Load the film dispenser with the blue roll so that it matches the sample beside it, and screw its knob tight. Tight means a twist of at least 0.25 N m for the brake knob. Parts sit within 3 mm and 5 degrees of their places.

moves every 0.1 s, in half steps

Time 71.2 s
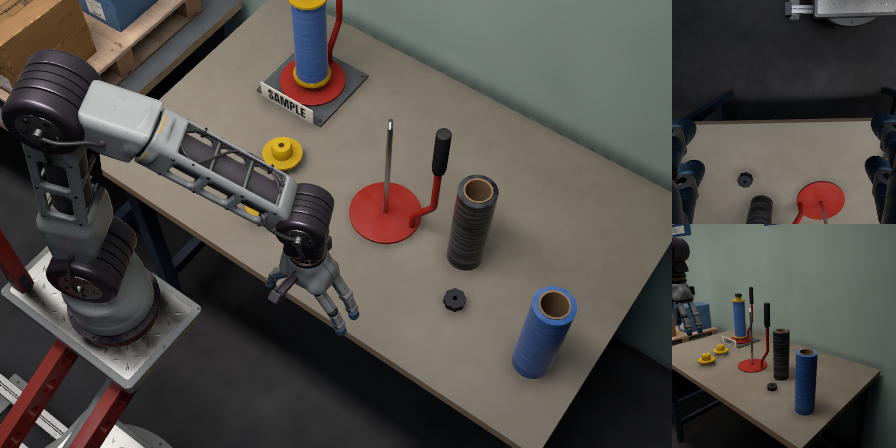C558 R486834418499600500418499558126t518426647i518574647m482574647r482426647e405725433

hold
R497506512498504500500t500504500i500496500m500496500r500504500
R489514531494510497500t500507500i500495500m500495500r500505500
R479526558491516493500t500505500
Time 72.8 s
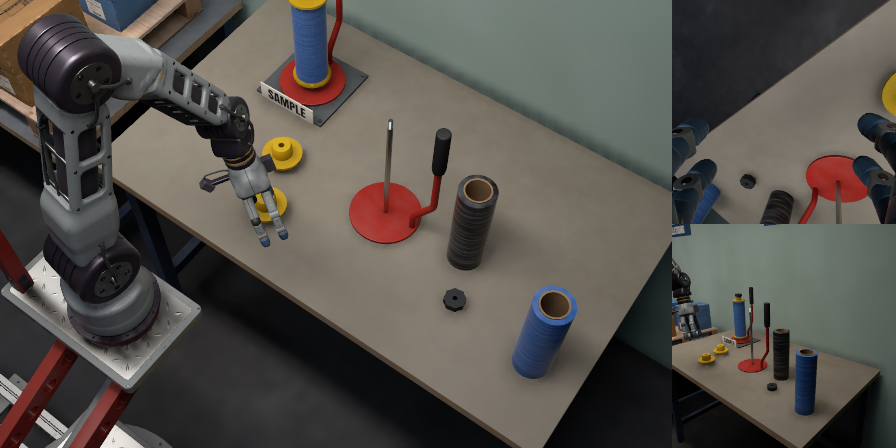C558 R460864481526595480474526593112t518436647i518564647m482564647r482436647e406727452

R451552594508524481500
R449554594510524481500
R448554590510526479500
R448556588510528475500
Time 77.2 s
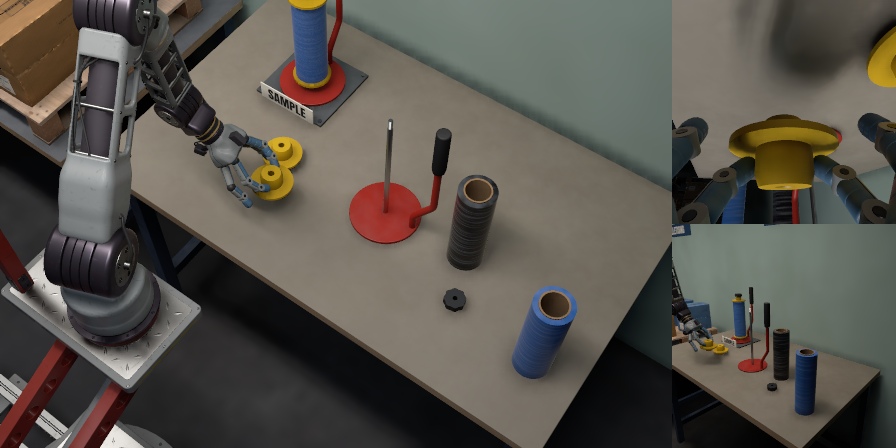C558 R456887521562577483527500596112t518435647i518564647m482529649r482470649e409752505

R570372502
R572374502498502498500
R574374503498502498500
R576376503
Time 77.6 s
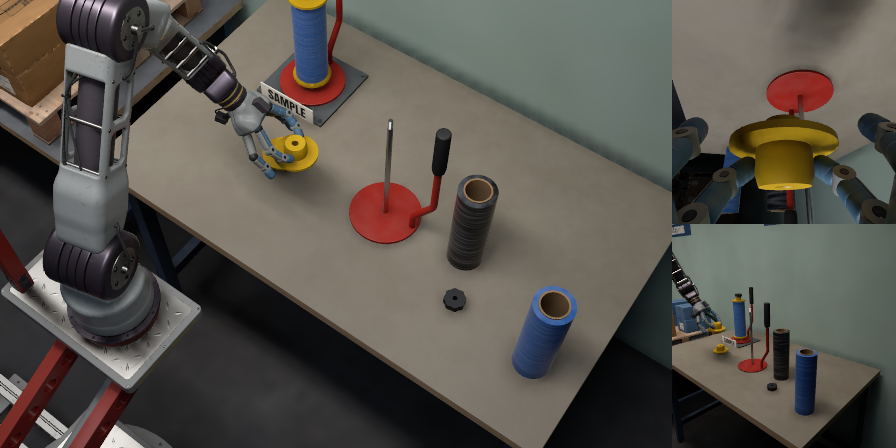C558 R470862522561577482528500596112t518435647i518564647m482529649r482470649e410738484

R576374501
R576376501
R580378499500498498500
R585384496
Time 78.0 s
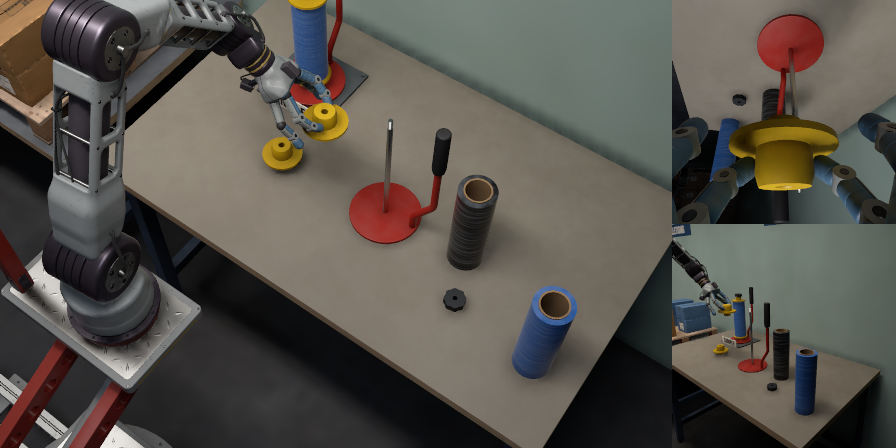C558 R486838522561577482528500596112t518435647i518564647m482529649r482470649e410732470

R591396492500496498500
R595414488
R598446487
R592478486498500498500
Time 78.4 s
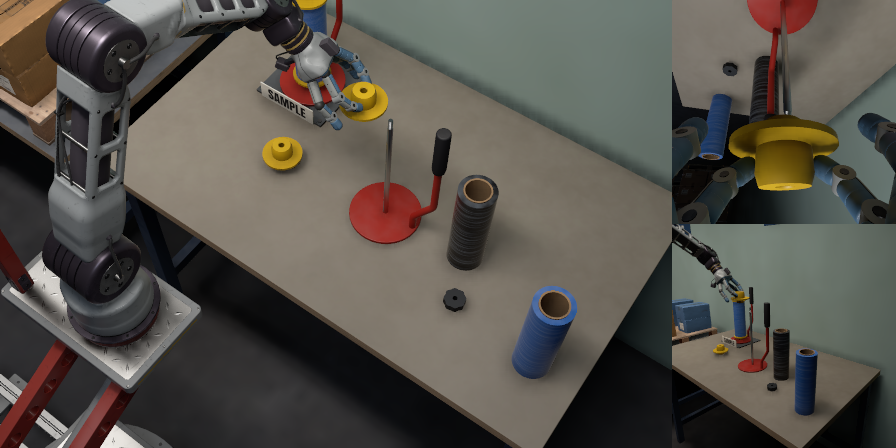C558 R505823520562577483527500596112t518435647i518564647m482529649r482470649e413731464

R575506489
R557516491500502500500
R531514495
hold
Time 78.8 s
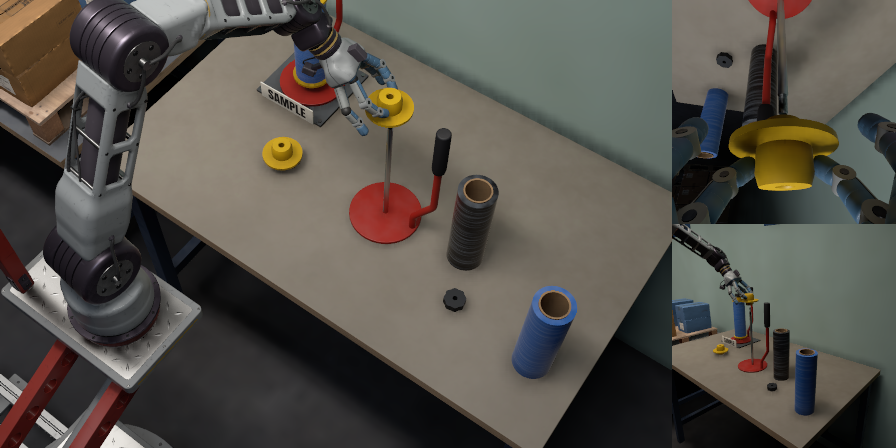C558 R515825519561577483527500596112t518435647i518564647m482529649r482470649e420733467

hold
R500500500
hold
R502502500500500498500
R504508498498500496500
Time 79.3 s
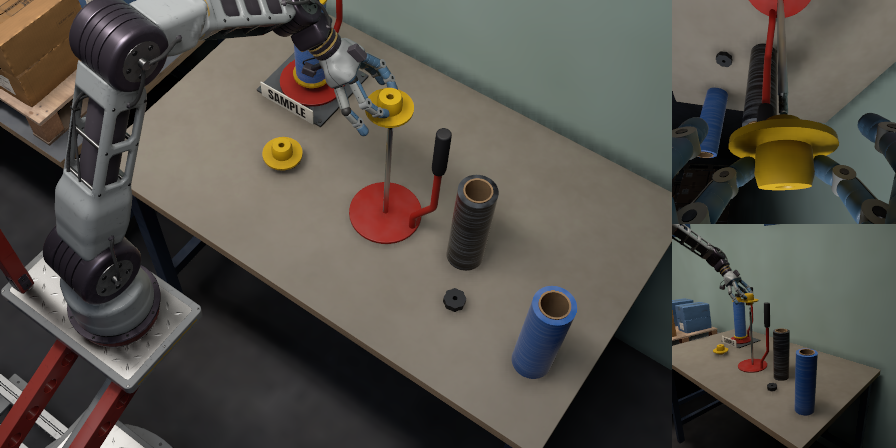C558 R515825519562577483527500596112t518435647i518564647m482529649r482470649e420733467

R506516499498500496500
R504520500
R502522500
R500526500
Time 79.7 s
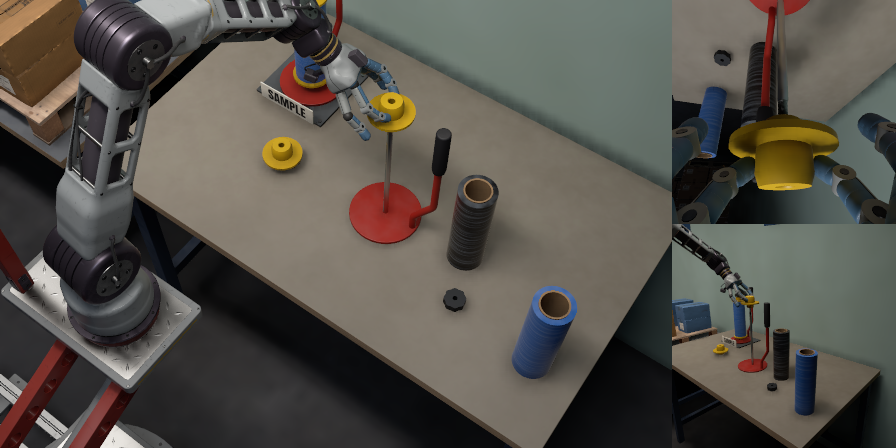C558 R516829518563575482527500596112t518435647i518564647m482529649r482470649e421734469

R500538500
R500556500
R500576500
R500594500
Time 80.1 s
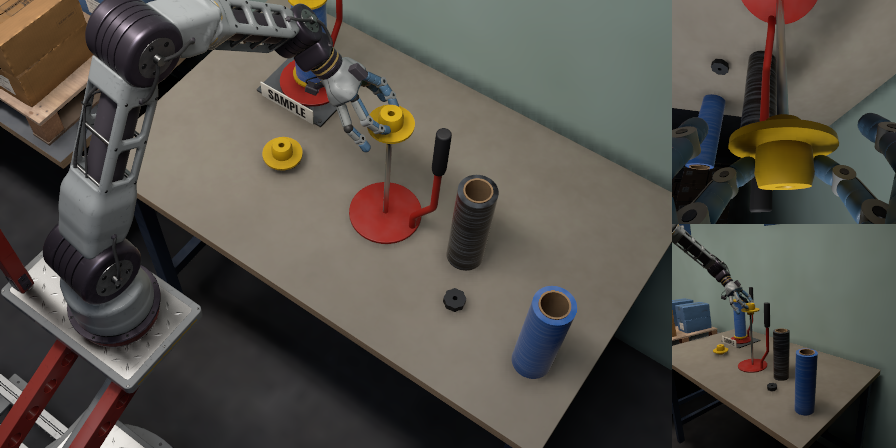C558 R516840518563575482527500596112t518435647i518564647m482529649r482470649e425737473

R500606502
R500610502
R500610500
R500612500
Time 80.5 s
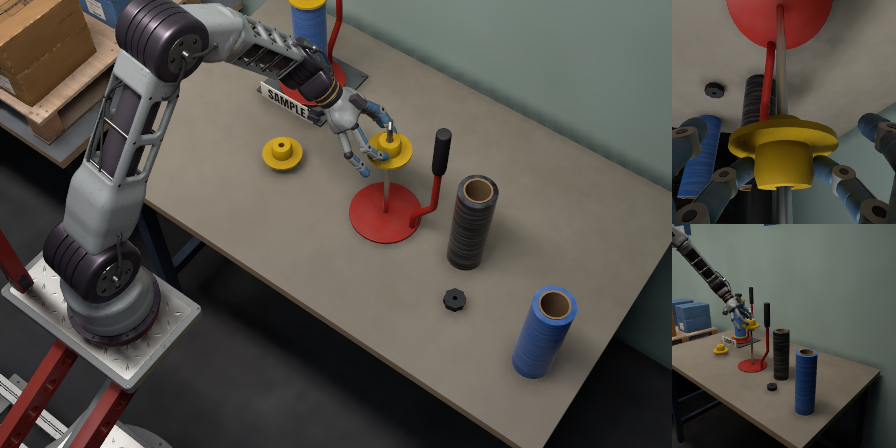C558 R516861518563575482528500596112t518435647i518564647m482529649r482470649e433744482

R500612500
R500612502
R500610500
R500612500
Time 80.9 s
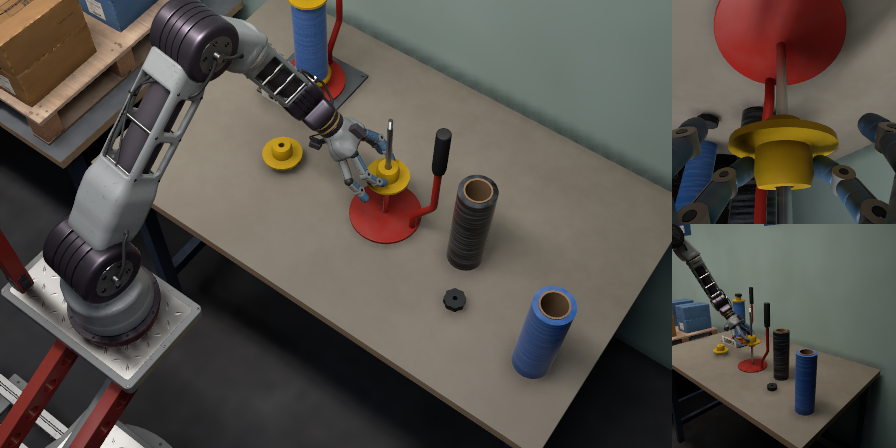C558 R516884518563575482528500596112t518435647i518564647m482529649r482470649e442756492

R502608500
R502602502
R500586502
R500564500
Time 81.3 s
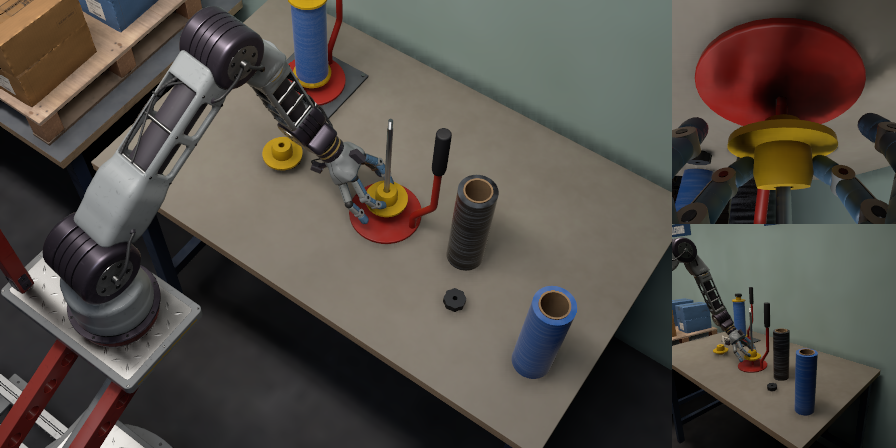C558 R516904518563575482528500596112t518435647i518564647m482528649r482470649e450771500

R500538500
hold
hold
hold
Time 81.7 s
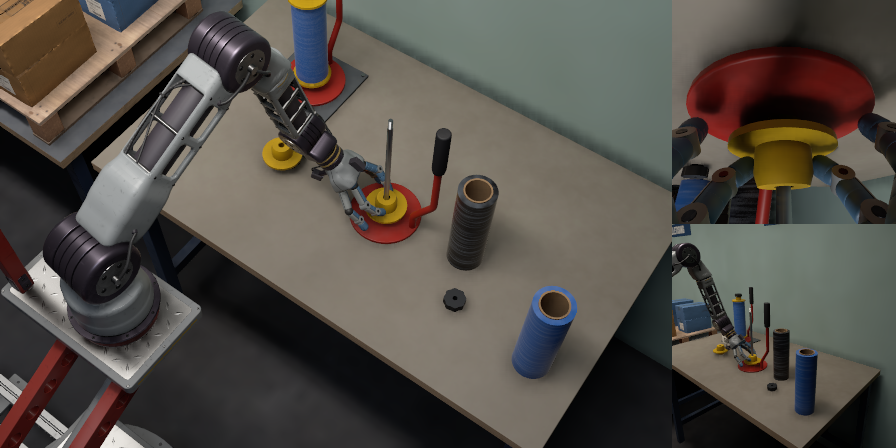C558 R516909518563575482528500596112t518435647i518564647m482528649r482470649e452774502

hold
Rm500493499r500508499
R502500500500502500500m500499500r500501500
R502500502500504500500t500499500m500501500r500499500
R498498502i500501500
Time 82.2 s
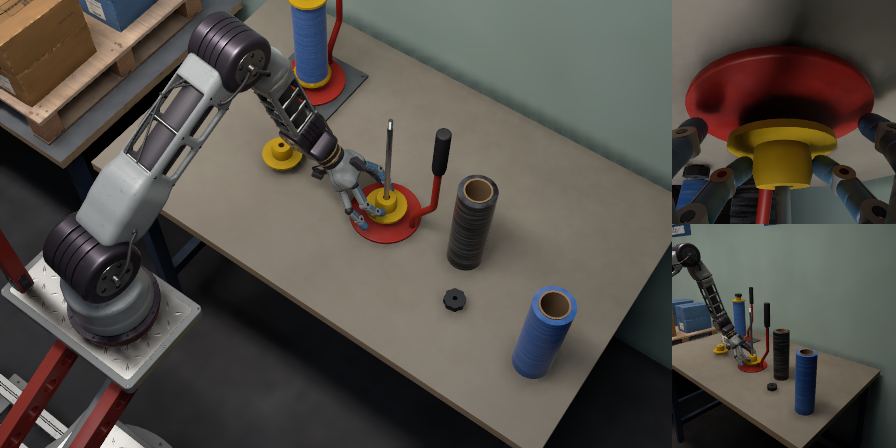C558 R516909518563575481529500596113t518435647i518564647m482529649r482468649e452774502

R486486505t500498500i500502500m500501500r500500499
R471468507t500498500i500503500m500501500r500499500
R457452508t500496499i500505500m500505499r500495499
R450444501498500500500i500508500m500509498r500492498
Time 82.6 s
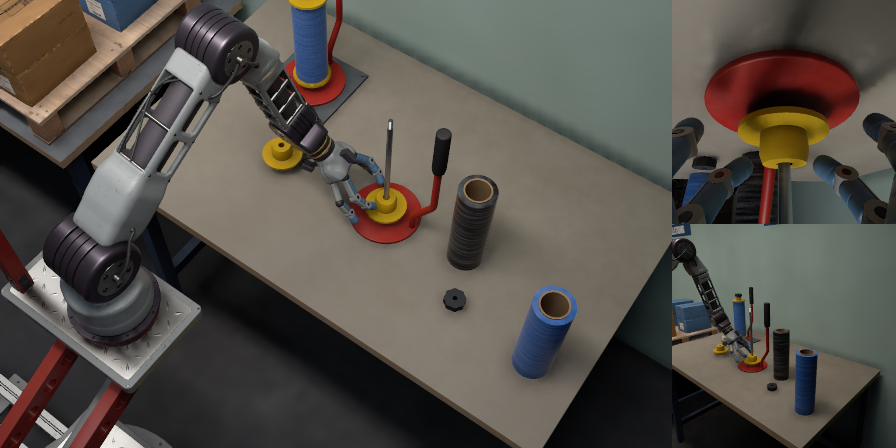C558 R510902520563575481529500596121t518431646i518569647m482533649r482465649e447769502

R442442479494500499500t500497500m500514498r500488498
R442442451490500497500t500495500m500517499r500484499
R455442420488500495500m500517499r500483499
R477442400487502493500t500498500m500515499r500485499
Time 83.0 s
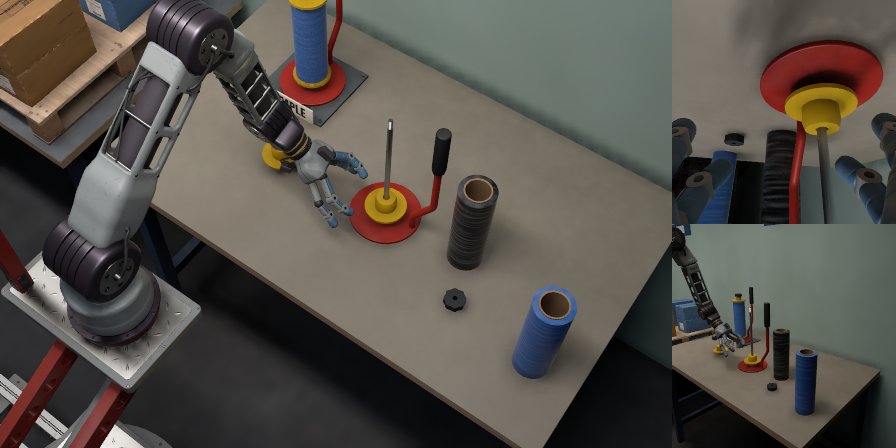C558 R500890508565572477528505596126t518426646i518574647m482552647r482447647e439758497

R508442386487508491500t500501500m500513499r500487499
R537444383487512487500t500503501m500510500r500491500
R562446387489516483500t500504501
R578450393491516483500t500504500
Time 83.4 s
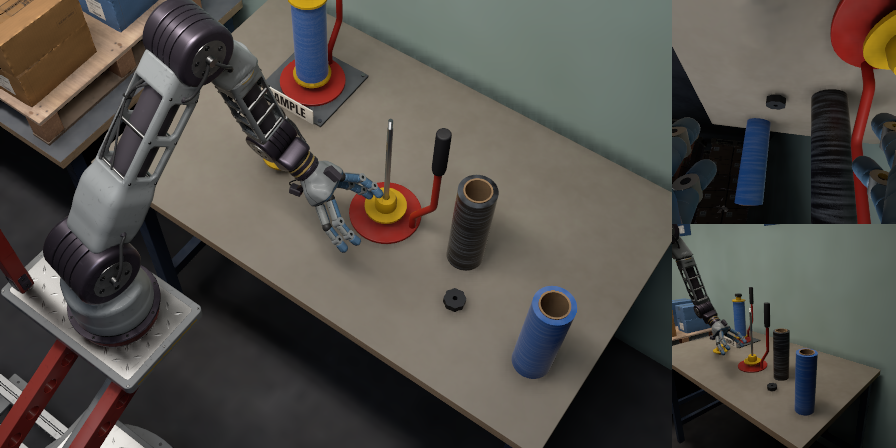C558 R507880488569565468535509593126t518429647i518574647m482563647r482436647e440750484

R589456400493518483500t500504500
R597458404494518481500t500503500
R602460411494516481500t500503500
R608462413492514481500t500503500
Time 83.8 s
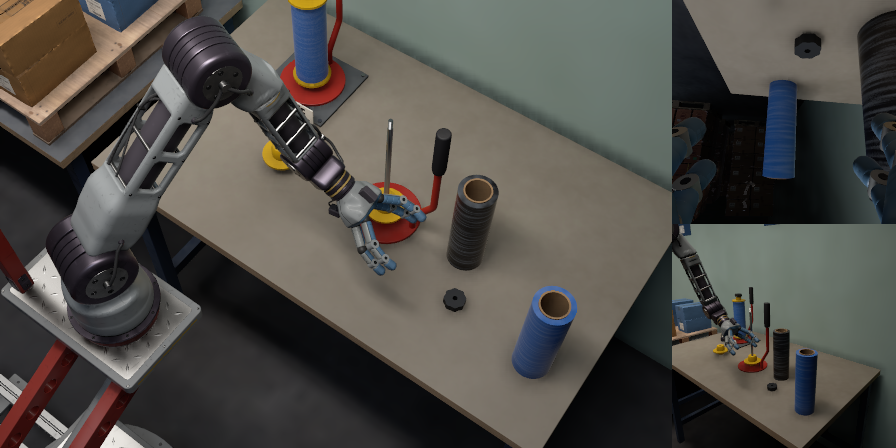C558 R528870466572554456548507587124t518434647i518574647m482564647r482436647e448750473

R612464418492514479500
R615464424494512479500i500499500
R619464428494510479500i500498500
R622470435494508479500i500497500
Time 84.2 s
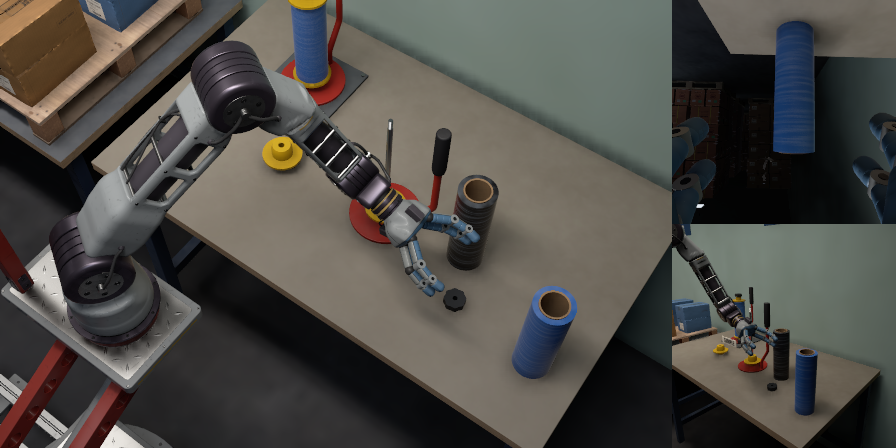C558 R552863451574542448556504583120t518436647i518572647m482564647r482436647e458754465

R620480442496506482500i500497500
R611488448497504484500
R586500458499502490500i500498500
R557510467499500494500i500498500
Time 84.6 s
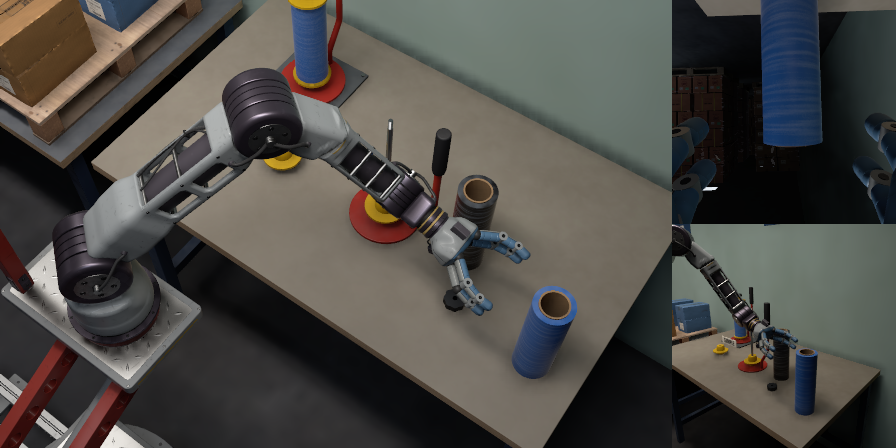C558 R572861440576535445559500581117t518436647i518569647m482564647r482436647e469762459

R528510484i500497500
R510506495i500497500
Ri500497500
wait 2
R508504499i500499499
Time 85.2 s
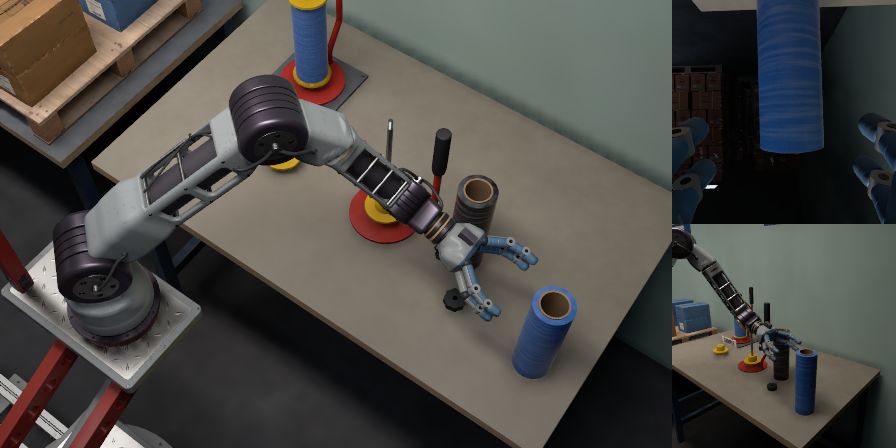C558 R574862439576534445558500581113t518436647i518564647m482564647r482436647e471765458

R521510494
R538520483
R550526476
R557530467
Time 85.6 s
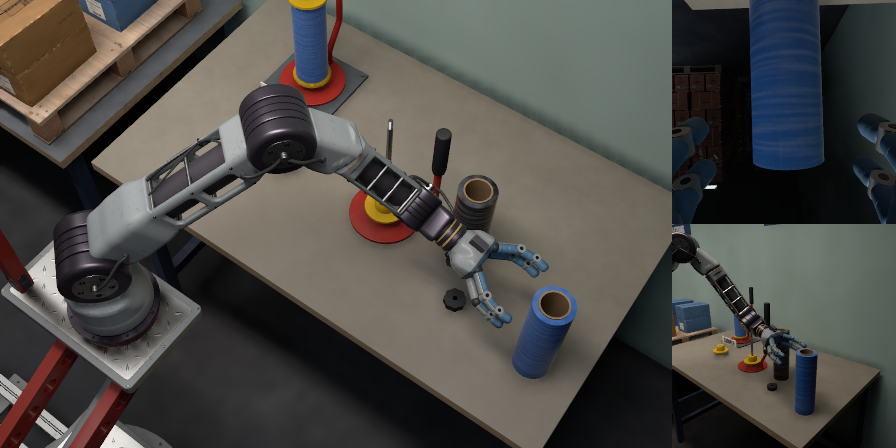C558 R581865436576534445558500581112t518436647i518563646m482564647r482436647e475770456

R556526463
R547522464
R537516473
R519508486
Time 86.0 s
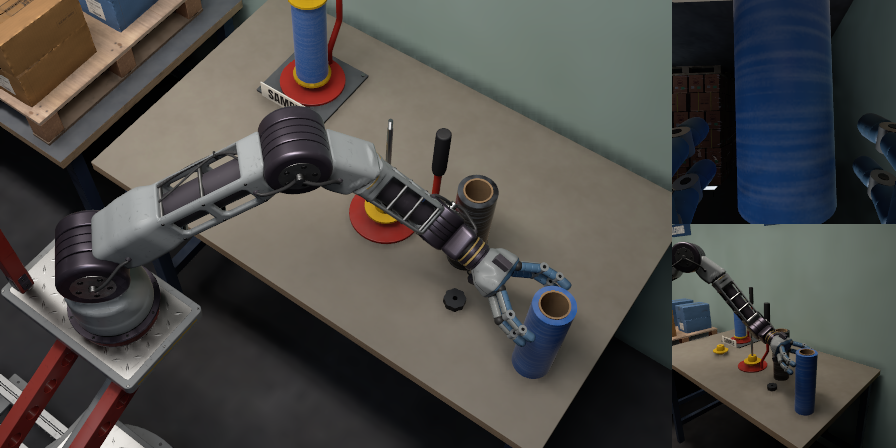C558 R590869430576534445559500581112t518436647i518563646m482564647r482436647e481777452

hold
R500500500
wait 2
Rt500503500i500496500m500497500r500503500
Rt500505500i500494500m500496500r500505500
Ri500494500m500496500
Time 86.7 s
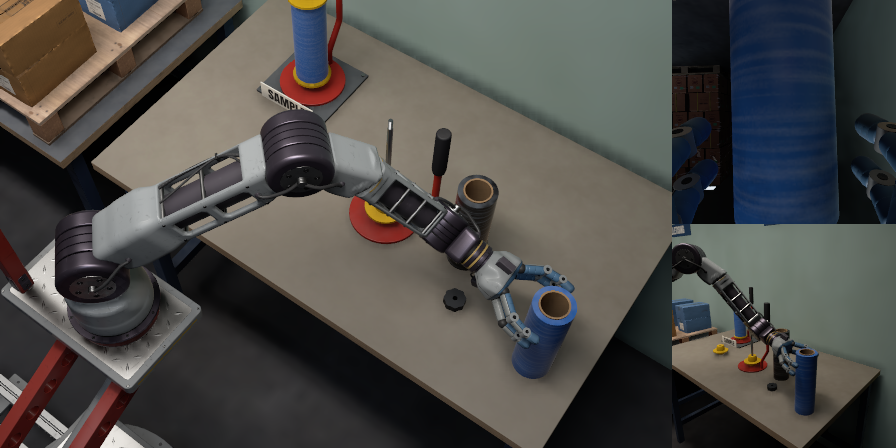C558 R592870429576534445558500581106t518439647i518560646m482562647r482438647e482778452

Rt500503500i500494500m500496500r500504500
Rt500502500i500494500m500495500r500505500
Rt500502500i500494500r500505500
Rt500503500i500494500m500495500r500505500
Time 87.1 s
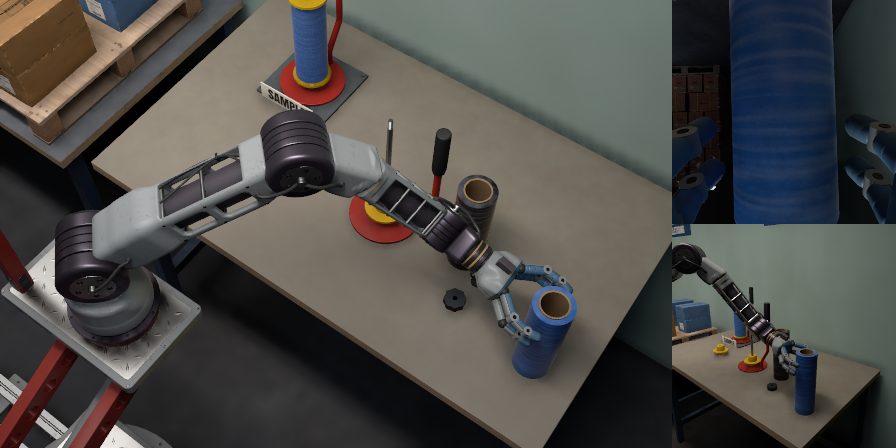C558 R592870429576534445558500581096t518442647i518554646m482557647r482443647e482778452

Rt500503500i500494500m500495500r500505500
Rt500503500i500494500m500495500r500505500
Rt500504500i500494500m500495500r500505500
Rt500504500i500494500m500495500r500505500
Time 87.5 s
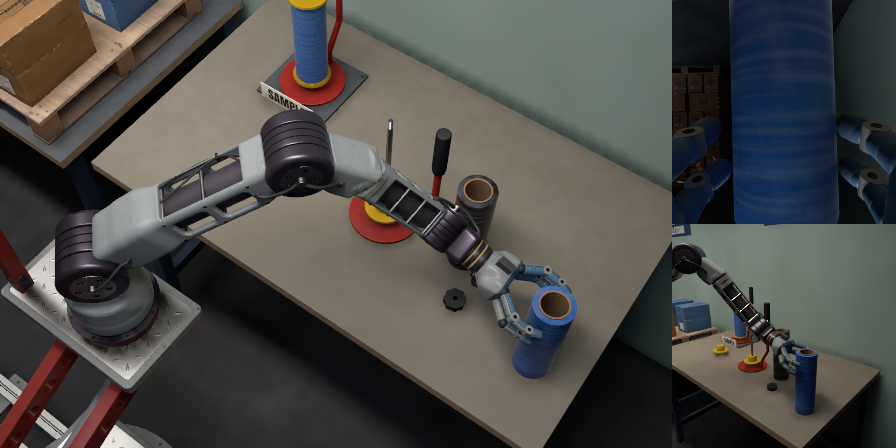C558 R592870429576534445558500581085t518445647i518547646m482551647r482449647e482778452

Rt500504500i500494500m500495500r500505500
Rt500504500i500500501m500495500r500505500
Rt500504500m500495500r500505500
Rt500505500m500495500r500499500
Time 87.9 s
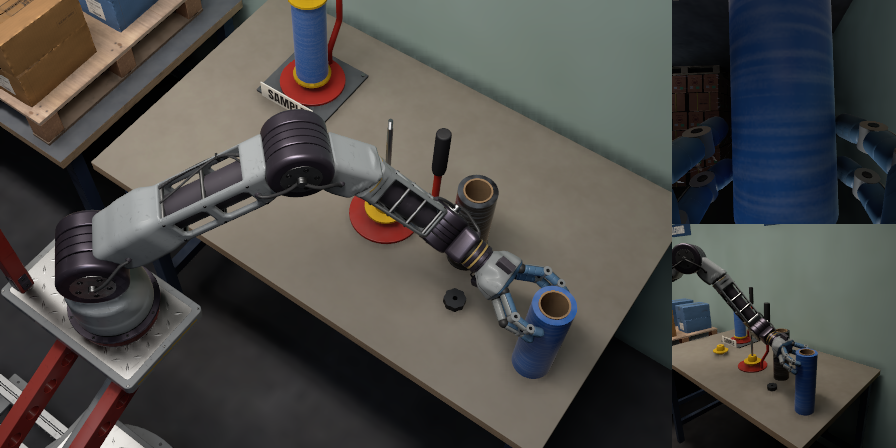C558 R592870429576534445558500581078t518451647i518546647m482546647r482454647e482778452

Rt500504500m500501500r500499500
Rt500504500i500501500m500501500
Rt500504500
Rt500504500
Rt500505500i500491500m500490500r500509500
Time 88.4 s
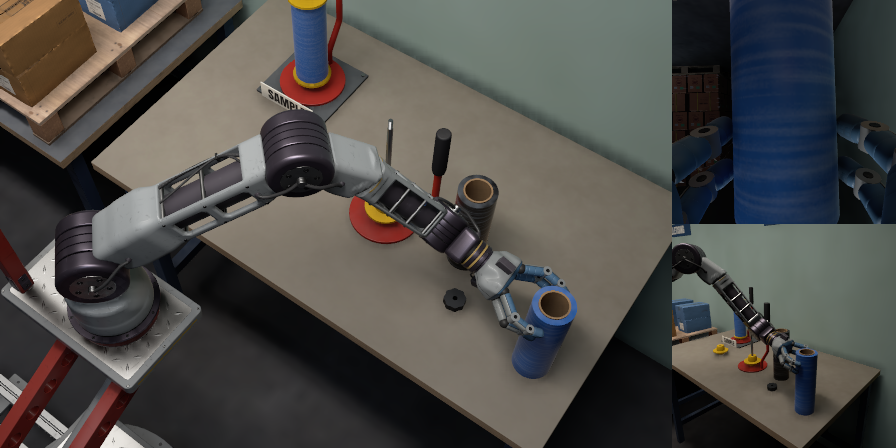C558 R592870429576534445558500581074t518457647i518547647m482547647r482453647e482778452

Rt500517497i500474496m500473496r500527496
Rt500528494i500459490m500458490r500541490
R500490500t500530493i500457488m500456488r500543488
R500470500
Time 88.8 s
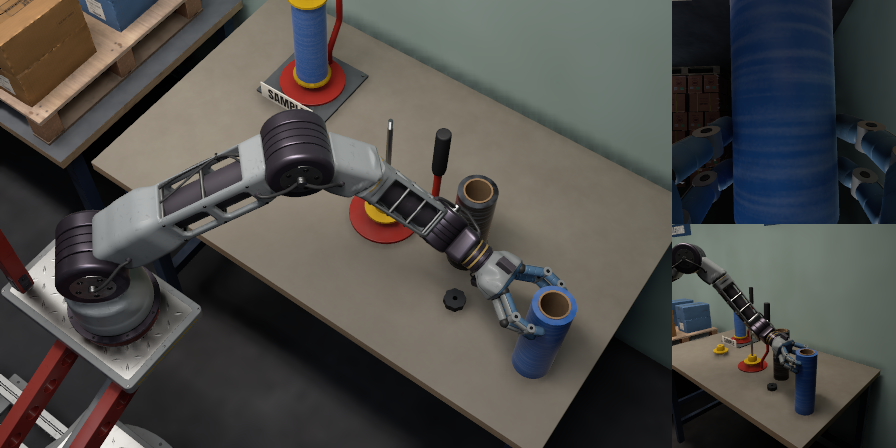C558 R592870429576535445558500581069t519458646i518543647m482544647r482457646e481778452

R501440508
R500408522500498498500
R500388542500494498500
R499380560500492498500
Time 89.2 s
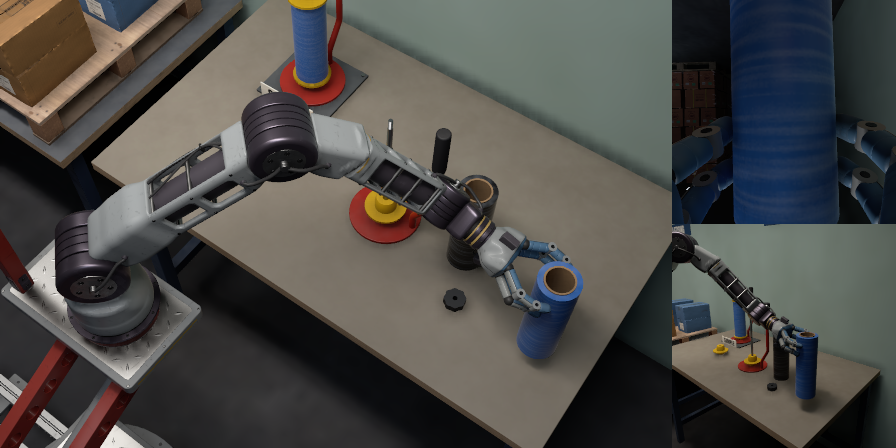C558 R592852435578534447556500583069t519458646i518543647m482544647r482457646e475768452

R497384576500492500500
R494388584500492500500
R492392590500492500500
R490398593500492500500
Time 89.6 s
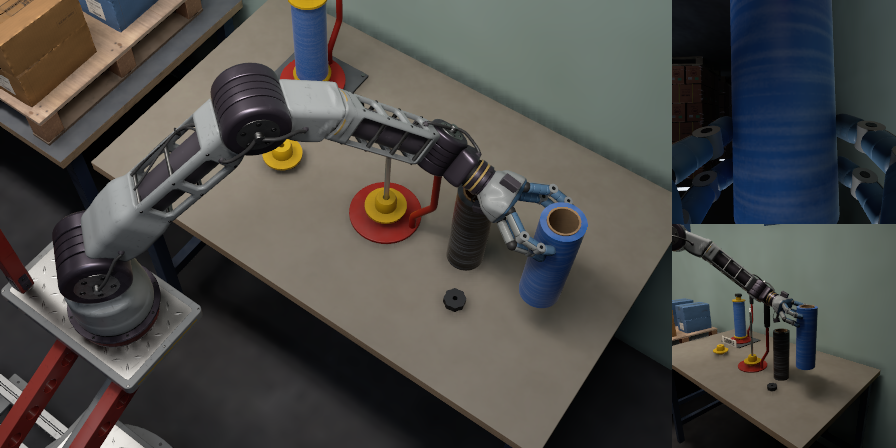C558 R591830452580534452552500586069t519458646i518543647m482544647r482457646e465758457

R487402597500492500500
R485404599500492498500
R481406601500492498500
R477408602500492498500
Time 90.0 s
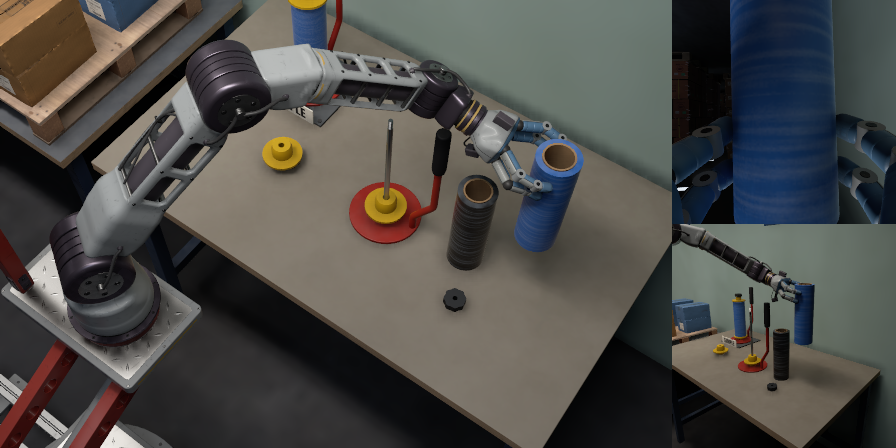C558 R587811472583534456547500588069t519458646i518543647m482544647r482457646e457752463

R473408602498490498500
R469410602498490498500
R461412599500492498500
R453414598500492498500
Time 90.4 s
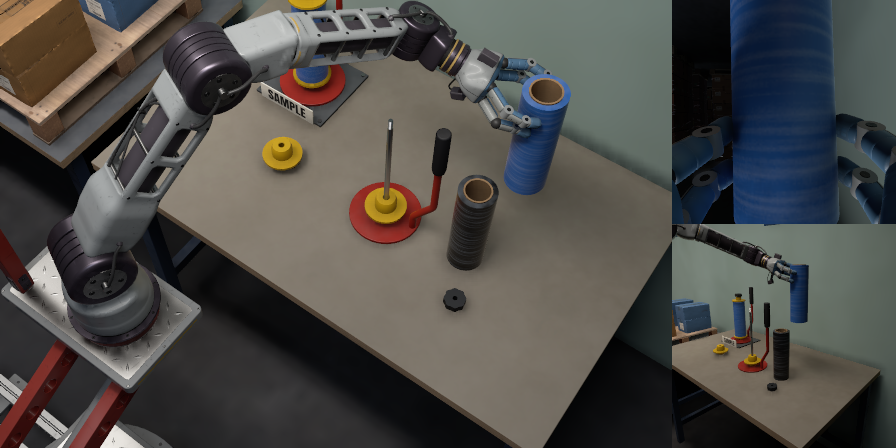C558 R580794492586533461541500591069t519458646i518543647m482544647r482457646e449748469

R445416595500492498500
R435420593502494498500
R426426588502496498500
R412434582502498498500
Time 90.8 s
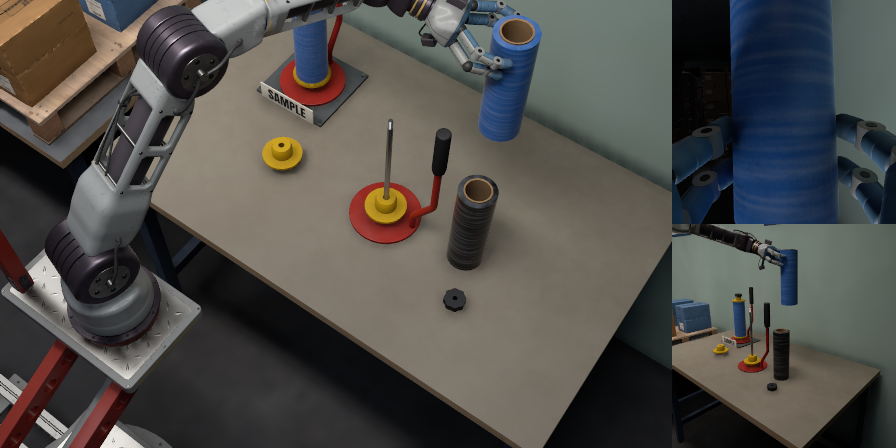C558 R569780509588533464538499592069t519458646i518543647m482544647r482457646e440744474

R401448573502502498500
R390466562504506500500
R382490544502512502500
R375510523502518504500
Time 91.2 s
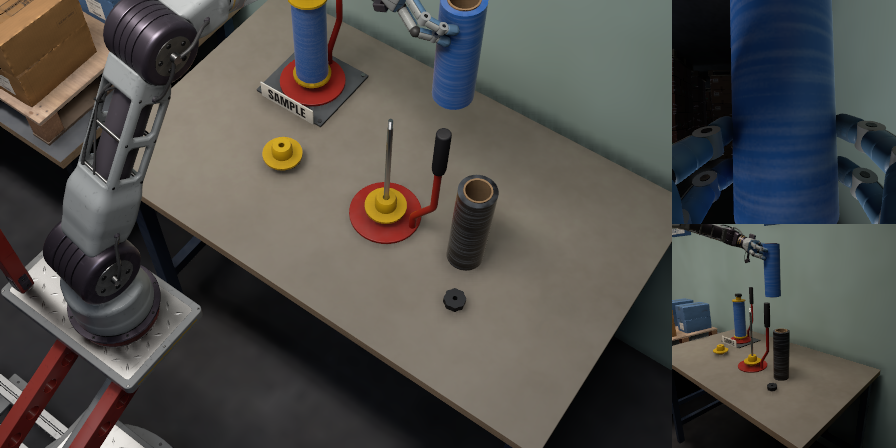C558 R544773522586534461543497590069t519458646i518543647m482544646r482457646e429740476

R379528505500522504500
R388538490498524504500
R407536484496522502500
R431528482496518500500
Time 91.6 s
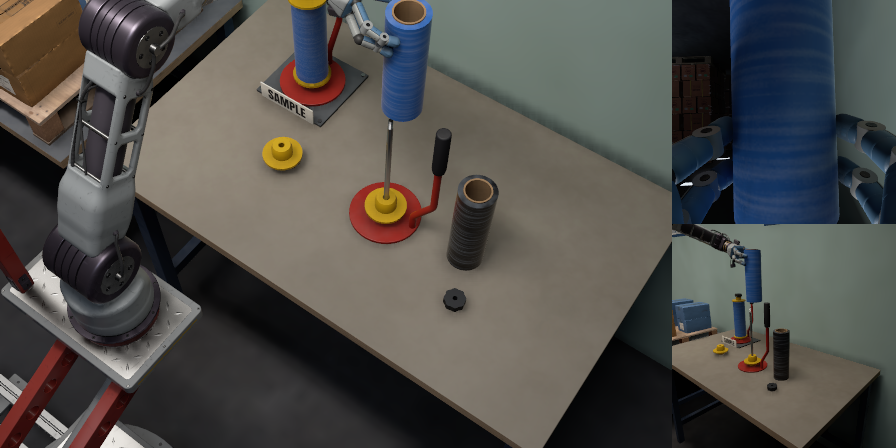C558 R523780520578535449555499583069t519458646i518543647m482544647r482457646e420737477

R459516486498512500500
R483508492
hold
hold
hold
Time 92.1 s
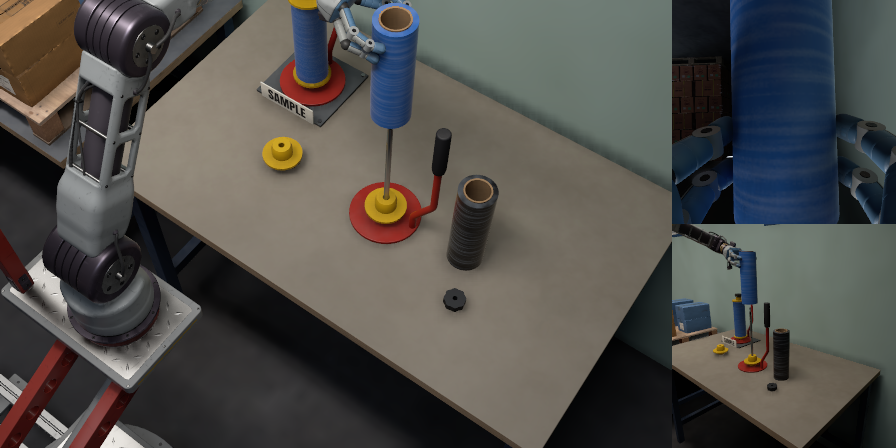C558 R519782518576534445558500581069t519458646i518543647m482544646r482457646e419737477

R500512500
R500526498
R500544500
R500556500
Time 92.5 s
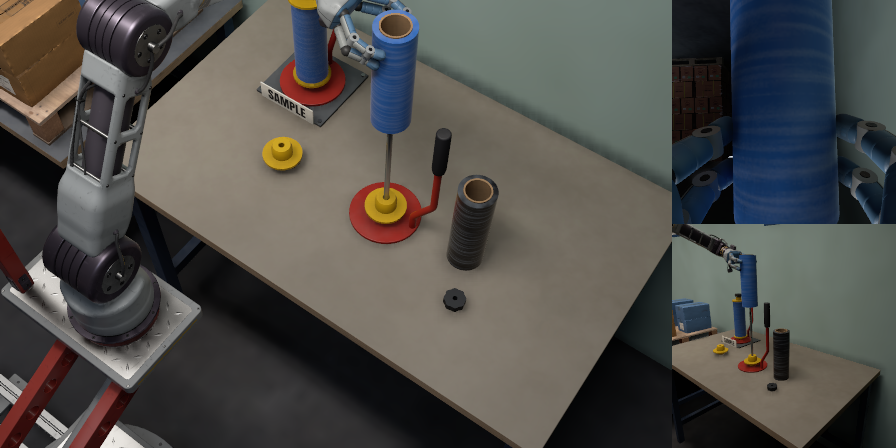C558 R519787518576534445558500581069t519458646i518543647m482544646r482457646e420737478

R500578502
R498594500
R498606500
R500608500
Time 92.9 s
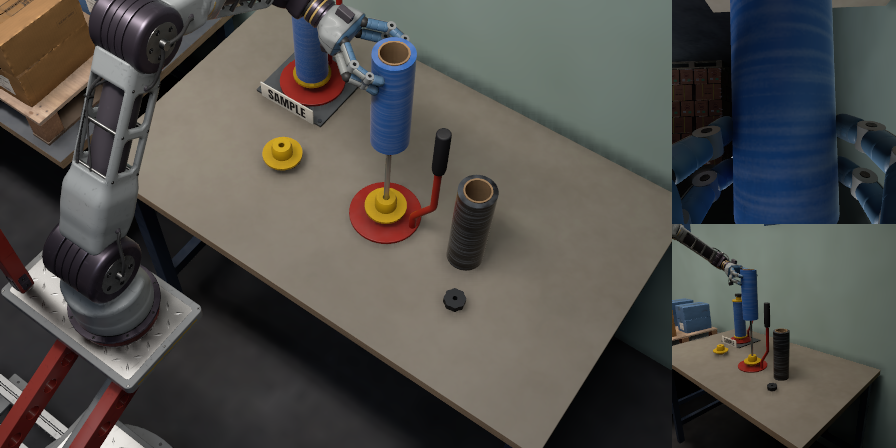C558 R519805518576534445558500581069t519458646i518543647m482544647r482457646e423741482

R500608500
R500608500
R498608500
R500610502
